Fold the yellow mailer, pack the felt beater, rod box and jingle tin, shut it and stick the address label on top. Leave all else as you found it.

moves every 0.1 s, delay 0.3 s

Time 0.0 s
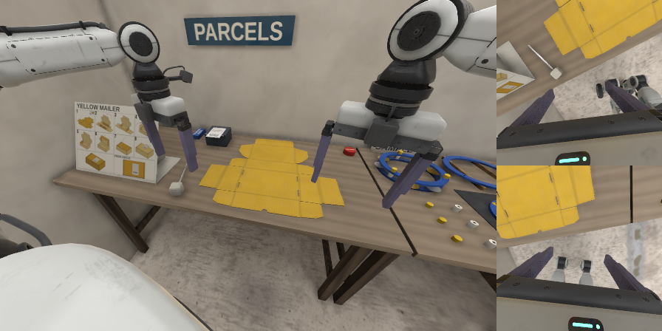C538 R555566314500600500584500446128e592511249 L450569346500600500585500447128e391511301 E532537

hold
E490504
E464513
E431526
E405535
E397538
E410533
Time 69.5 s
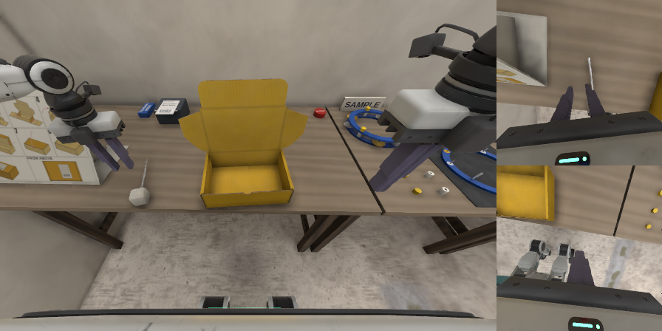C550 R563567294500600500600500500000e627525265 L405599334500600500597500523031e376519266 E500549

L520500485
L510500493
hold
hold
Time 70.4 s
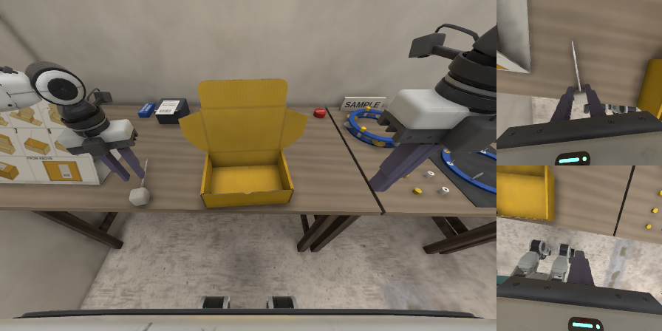C550 R563567294500600500600500500000e627525265 L417600325500600500597500524031e375520264 E500549

L500518500
L500509500
L500503500
hold
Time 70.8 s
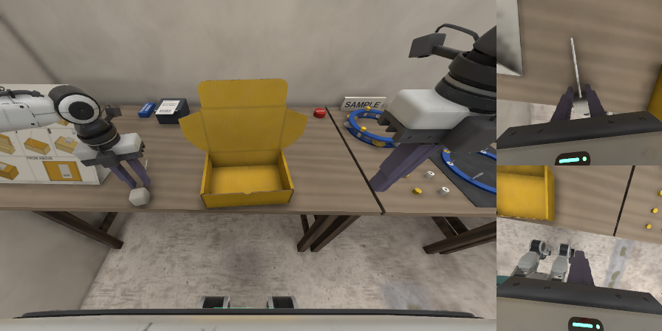C550 R563567294500600500600500500000e627525265 L416612325499600499597501525031e376524266 E500549

L499500500500500500493
hold
L500500500500500500493
hold
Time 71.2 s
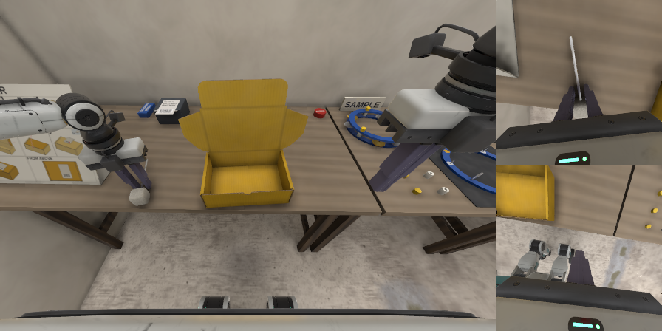C550 R563567294500600500600500500000e627525265 L416613325499600500597501525016e375524266 E500549

L500500500500500500497
L500500500
L500500500500500500497
L500497500
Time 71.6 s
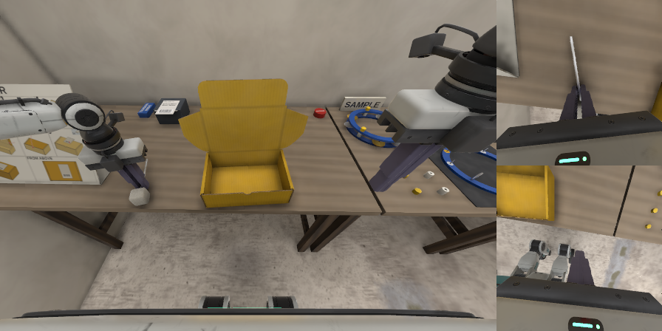C550 R563567294500600500600500500000e627525265 L416613325499600500597501525005e375524266 E500549

L502482500
L505467500500499500504
L511468499500492500500
L518479498500485500500
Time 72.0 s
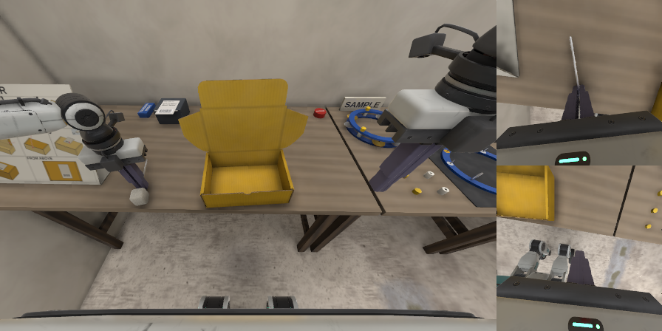C550 R563567294500600500600500500000e627525265 L416612325499600500597501525004e375523266 E500549

L523486499499483500500e509489510
L526489499499482499500e512486512
L527489499500481500500e511489511
L527490498500482500500e511491511
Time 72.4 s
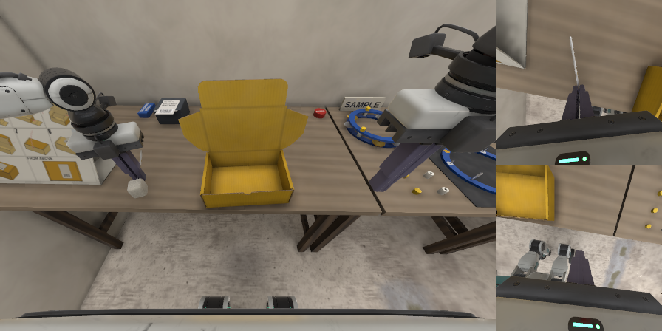C550 R563567294500600500600500500000e627525265 L422600325499600500592501539004e377519267 E500549

L527490498500482499500
L527490499500481499500
L526490498500481500500
L526491498500482500500
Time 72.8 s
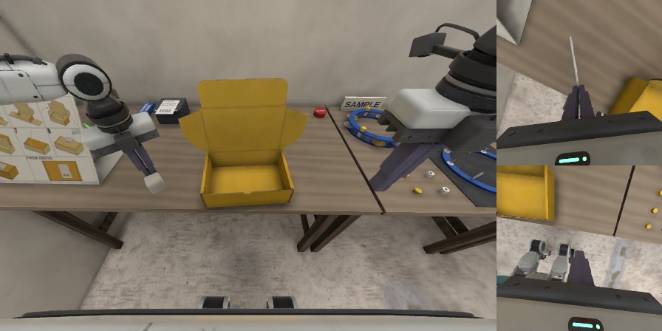C550 R563567294500600500600500500000e627525265 L434596324499600500577501563005e383514273 E500549

L527492499500482500500
L529492499500481499500e519488512
L535493499500481499500
L542494499500482500500
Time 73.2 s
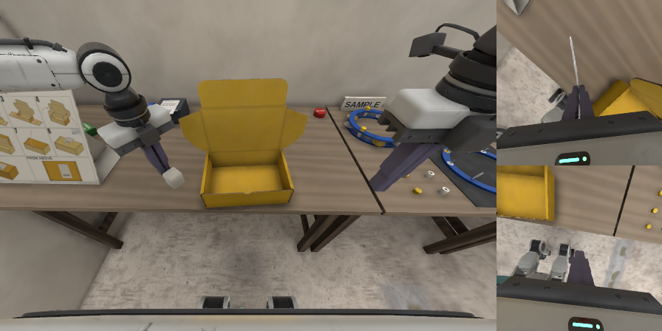C550 R563567294500600500600500500000e627525265 L446592323499600500557501582005e389510278 E500549

L549496499500482500500
L553498499500482499500e541490520
L554499499500482499500e544490518
L554500500500483499500
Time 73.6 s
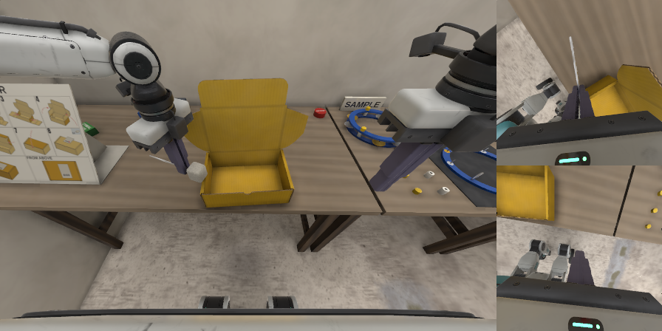C550 R563567294500600500600500500000e627525265 L462589323499600500531501595005e403505286 E500549

L554501500500483499500
L553500500501482499500
L550500500501483499500
L543500500500486499500e541497503
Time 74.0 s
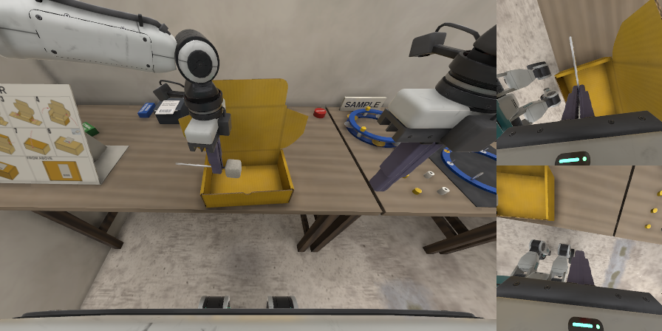C550 R563567294500600500600500500000e627525265 L483589323499600499508501600005e418502292 E500549

L525500500500492499500e525496500
L508499500e507498499
Le499500500
hold
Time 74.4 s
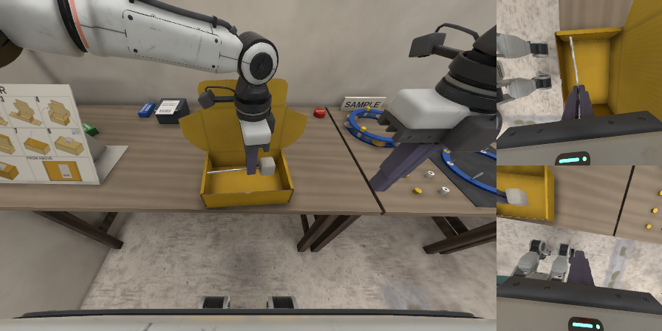C550 R563567294500600500600500500000e627525265 L505589322499600499483501599005e438502295 E500549

R500500500
hold
L499507500500500500490
L500519500e505504502
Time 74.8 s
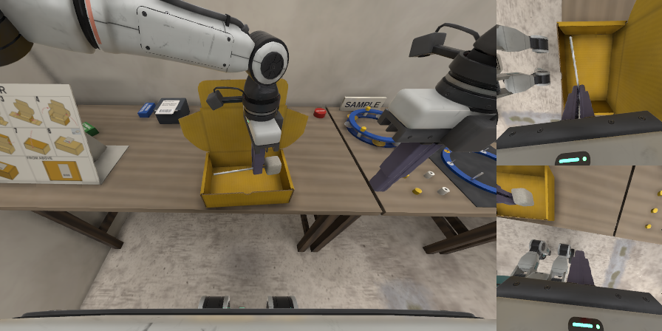C550 R563567294500600500600500500000e627525265 L507589322500600499481501598005e440502295 E500549

L500529500e509504502
L500533500e510506503
L500532500e509507503
L500527500e508508503
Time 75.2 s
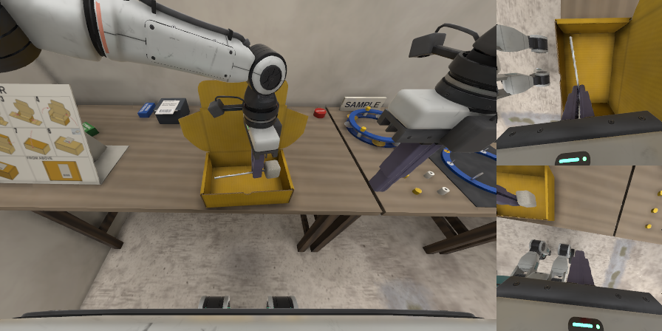C550 R563567294500600500600500500000e627525265 L507595322500600499481501598005e441503296 E500549

L500521500e506506502
L500516500
L500511500501500500513
L500507500
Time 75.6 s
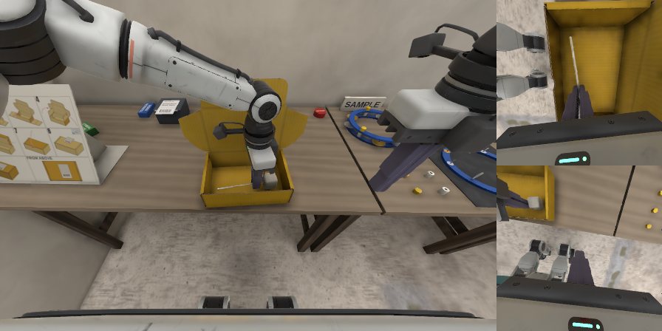C550 R563567294500600500600500500000e627525265 L507609322500600499481501598004e445506297 E500549

L500503500500500500500
hold
hold
hold
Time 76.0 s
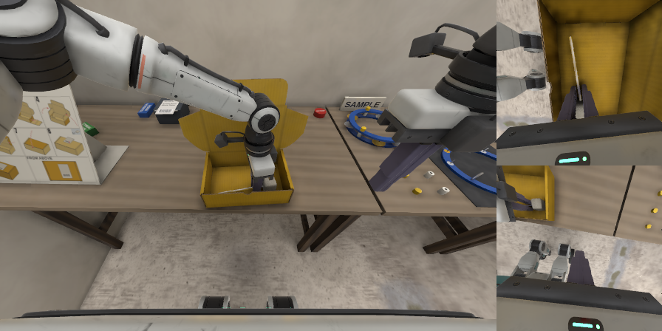C550 R563567294500600500600500500000e627525265 L507613322500600500481500598017e446508298 E500549

hold
L500481500
L500462500
L499452500e492475489
L497452500500501500500e492476488
L491464500500506500500e487484492
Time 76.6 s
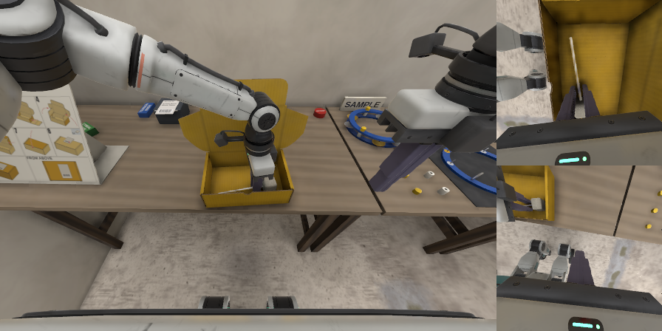C550 R563567294500600500600500500000e627525265 L507607322500600500481500598017e444504296 E500549

L483480500499512500500e481493496
L477492500499516500500
L475498500500518500500
L474500500500519501500
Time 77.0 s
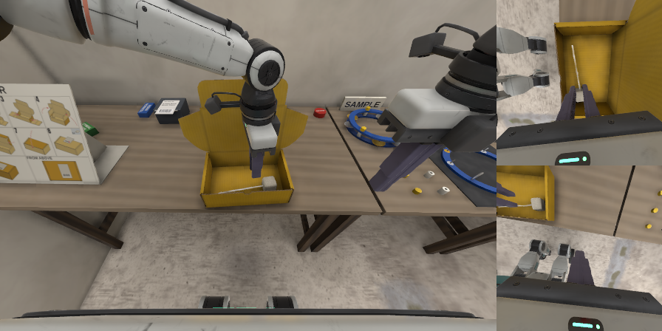C550 R562567294500600500600500500000e627525265 L505590322500600500484500599017e441497293 E500549

L473501501500519501500
L473501501500518500500
L474500500500518500500
L474500500499518500500e478502495
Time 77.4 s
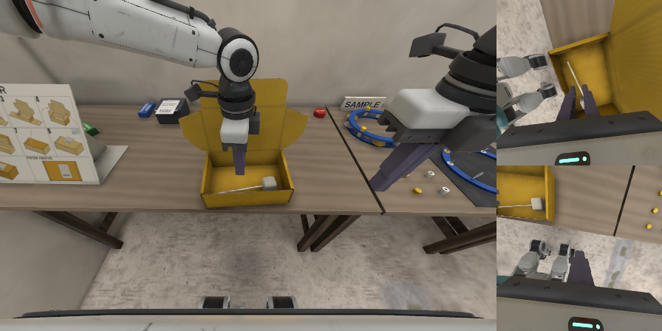C550 R563567294500600500600500500000e627525265 L493588322500600500515500599017e427497292 E500549

L474500500499518501500
L474500500500518501500
L473501500500518500500
L473501500500518500500
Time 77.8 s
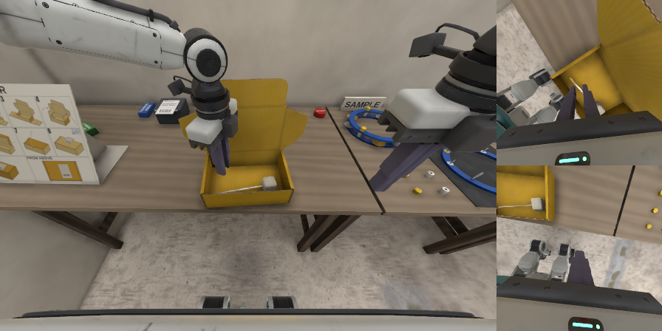C550 R563567294500600500600500500000e627525265 L483588323500600500538500592017e419499290 E500549

L474500500500518500500
L475499499500518500500
L476499498500518501500
L477497496500518501500e483502489
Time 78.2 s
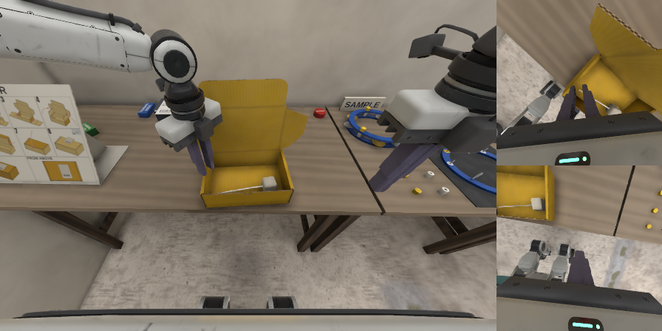C550 R563567294500600500600500500000e627525265 L469588323500600500565500576017e405502286 E500549

L478495494500518500500e482501487
L477492490499518500500
L474488485499518501500
L474482476500518501500
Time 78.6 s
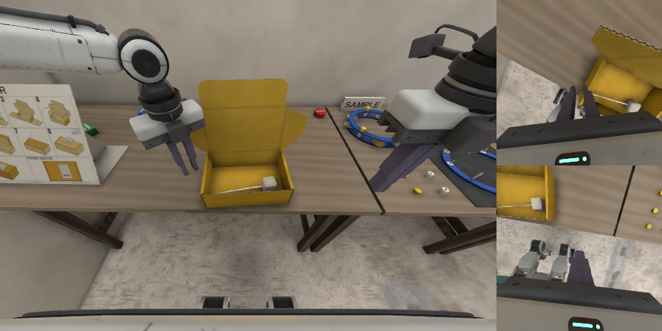C550 R563567294500600500600500500000e627525265 L459587321500600500583500555017e396504281 E500549

L476476469500519500500
L478472464499519500500
L479471463499518500500e477501466
L481473465499516501500
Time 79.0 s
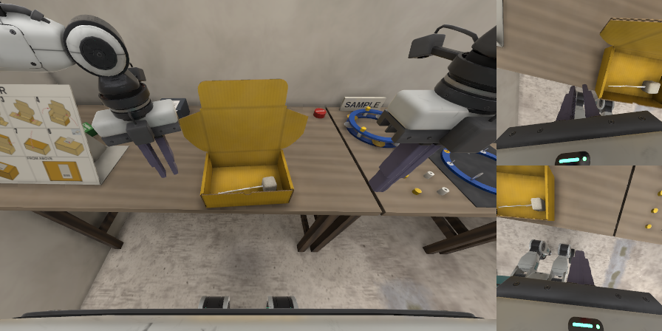C550 R563567294500600500600500500000e627525265 L448581313500600500595500530017e384505270 E500549

L484477470499513501500
L491487483499508501500
L497496494
L500499500499500500500
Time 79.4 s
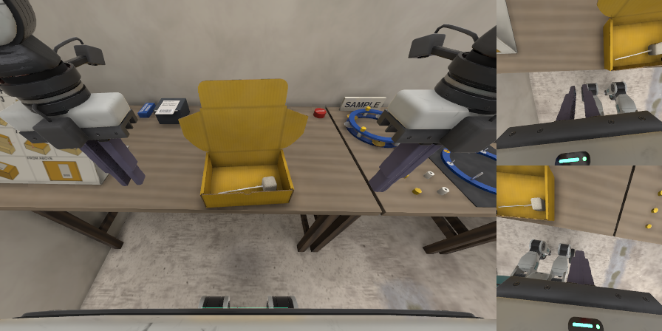C550 R563567294500600500600500500000e627525265 L439569298500600500600500504017e375507256 E500549

L500500500
hold
L500500500
R500496500e500495500 L500495500e501494500
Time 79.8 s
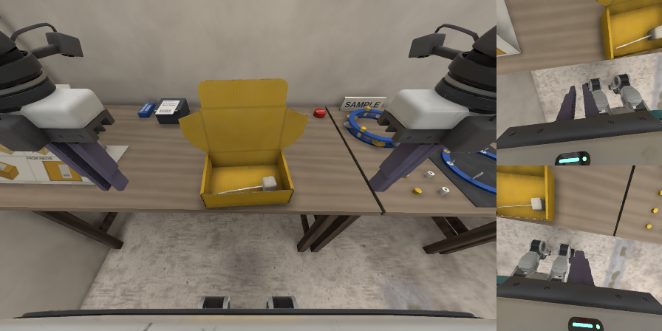C550 R563567294500600500600500500000e627525265 L438567295500600500600500499017e375507255 E500549

R500488500e500488500 L500488500e501486500
R500480500e500481500 L500480500e501480500
R500475500e499478501 L500475500e501478500
R500475500e499478501 L500475500e501478500
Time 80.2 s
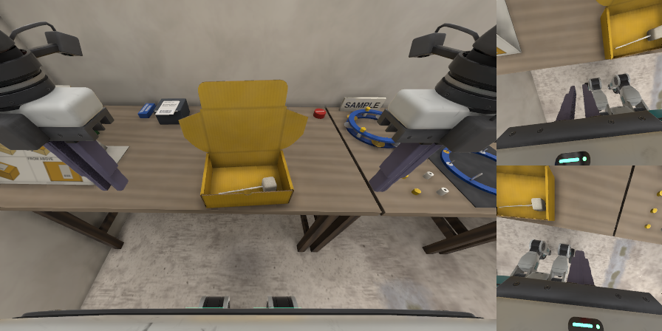C550 R563567294500600500600500500000e627525265 L437566295500600499600500499017e375507255 E500549

R500478500e500479501 L500478500e500479501
R500480500e500479500 L500480500e500479501
R500480500e500478500 L500480500e500479500
R500483499e501480499 L500483500e500480500
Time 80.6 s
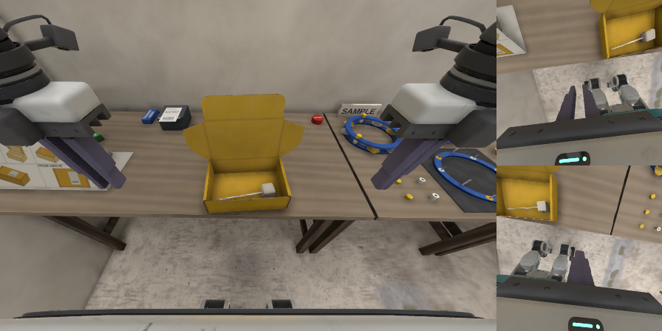C550 R562565294500600500600500500000e627524265 L438565295500600499600500499017e375506255 E500549

R500490499e501486499 L500490500e500485500
R500497500 Le500494501
hold
hold
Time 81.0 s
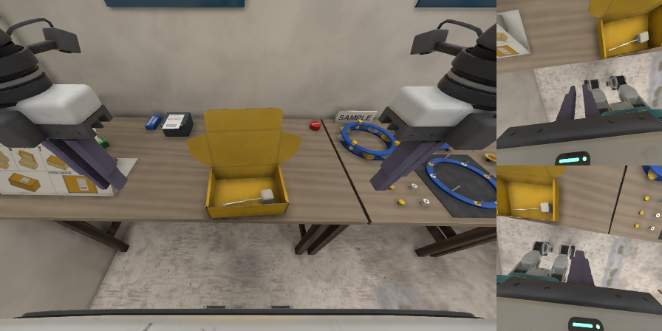C550 R562567294500600500600500500000e627525265 L438567295500600500600500499017e375507255 E500549

hold
hold
B500500502
B500500507
B500500514
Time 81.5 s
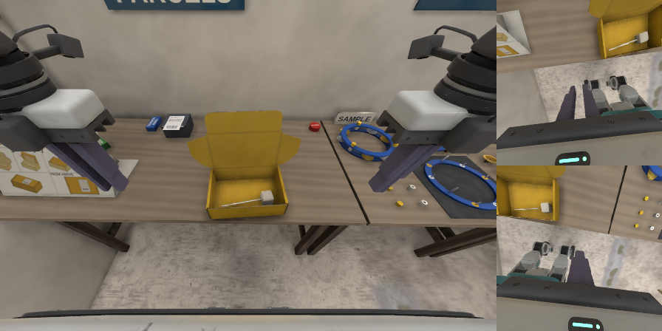C550 R562567294500600500600500500000e627525265 L437567295500600499600500499017e375507255 E500549

B500500521
B500500529
B500500536
B500500542
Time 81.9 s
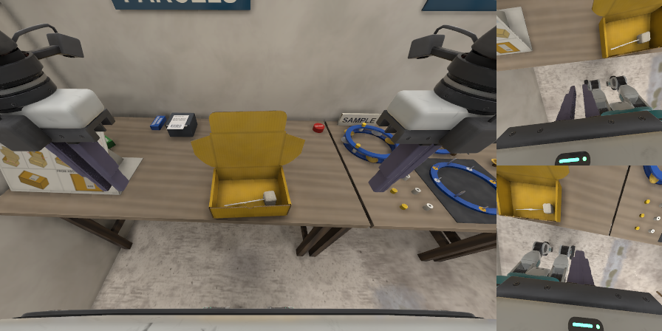C550 R562567294500600500600500500000e627525265 L437567295500600499600500499017e375507255 E500549

B500500549
R499500501 B500500555
L499500499 B500500560
B500500564
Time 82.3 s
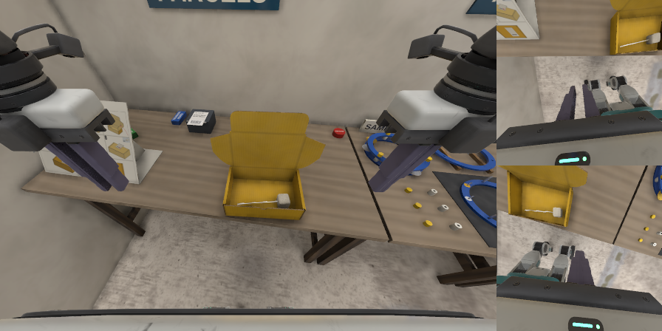C550 R562567294500600500600500500000e627525265 L437567295500600499600500499017e375507255 E500549

B500500569
B500500573
B500500576
B500500579
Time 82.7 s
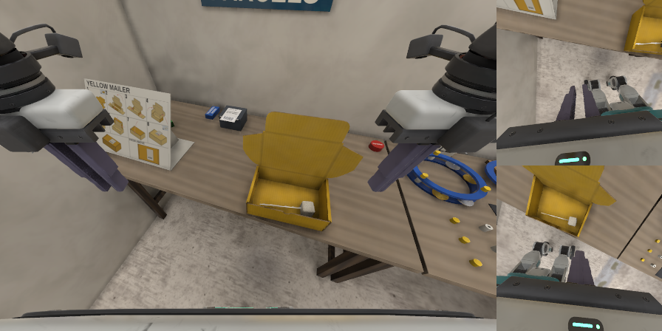C550 R562567295500600500600500500000e627525265 L437567295500600500600500499017e374507255 E500549

B500500581
B500500582
B500500582
B500500582
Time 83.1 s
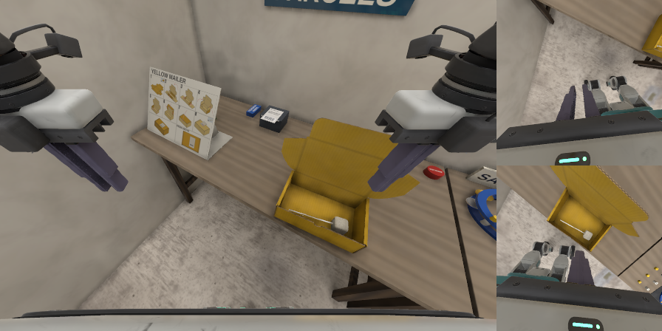C550 R562567295500600500600500500000e627525265 L437567295500600500600500499017e374507255 E500549

B500500581
B500500580
B500500578
B500500575
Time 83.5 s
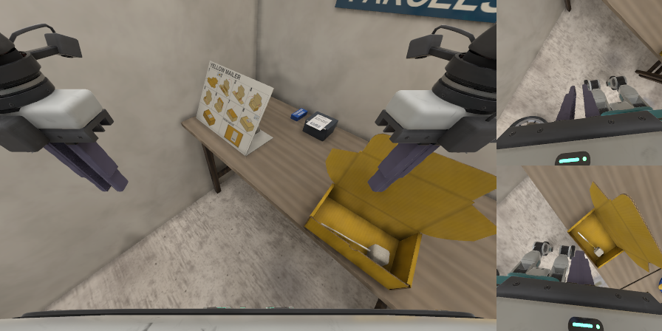C550 R562567295500600500600500500000e627525265 L437567295500600500600500499017e374507255 E500549

B500500571
B500500567
B500500562
B500500557
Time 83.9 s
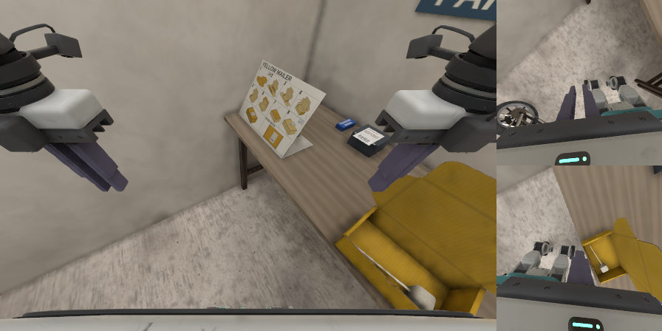C550 R562567295500600500600500500000e627525265 L437567295500600500600500499017e374507255 E500549

B500500552
B500500546
B500500540
B500500533
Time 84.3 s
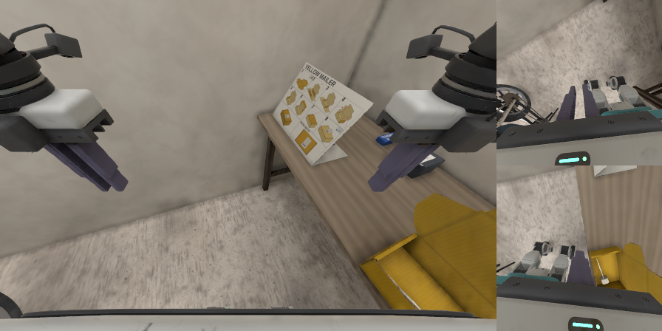C550 R562567295500600500600500500000e628525263 L437567295500600500600500499017e375507257 E500549

R501500499 L501500501 B500500526
B500500518
B500500511
B501500504
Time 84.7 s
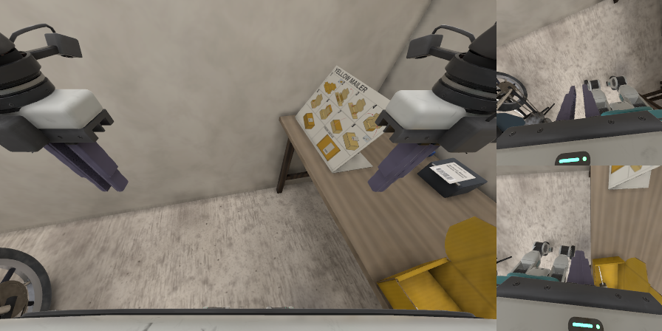C550 R562567294500600500600500500000e627525265 L437567295500600500600500499017e375507255 E500549

B508500500
B520500499
B533500499
B544500499
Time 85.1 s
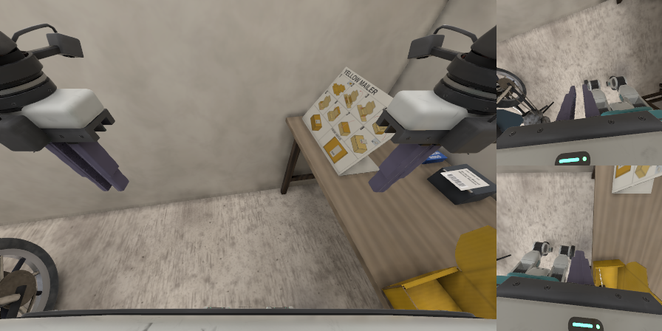C550 R562567294500600500600500500000e627525265 L438567295500600500600500499017e375507255 E500549

B553500499
B559500499
B561500499
B561500499
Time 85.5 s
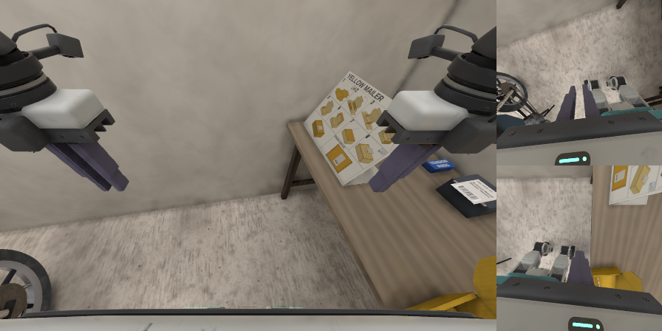C549 R562567294500600500600500500000e627525265 L438567295500600500600500499017e375507255 E500549

B557500499
B551500499
B542500499
B531500499
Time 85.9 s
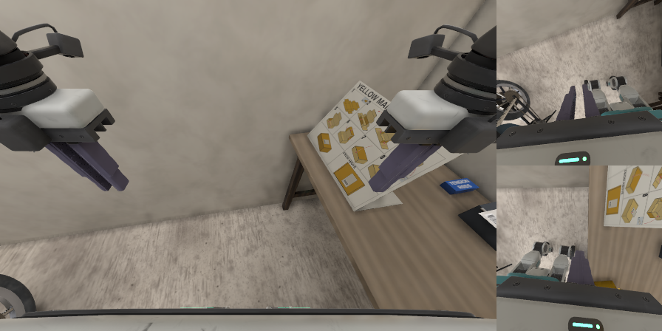C550 R562567294500600500600500500000e627525265 L438567295500600499600500499017e375507255 E500549

B518500499
hold
hold
hold
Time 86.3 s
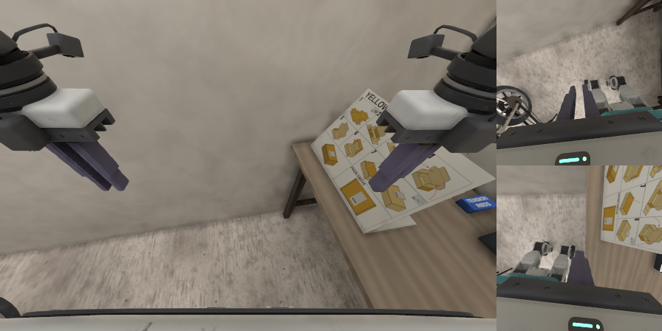C550 R562567294500600500600500500000e627525264 L438567295500600499600500499017e375507254 E500549

hold
hold
hold
hold
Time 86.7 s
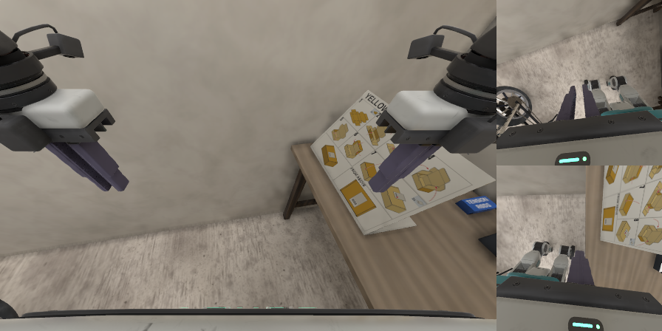C550 R562567294500600500600500500000e627525265 L438567295500600499600500499017e375507255 E500549

R504485501500504498540e499488499
R510472502501509496540e498475495
R527477505503512495540e505479482
R544490509504512495540e514494471
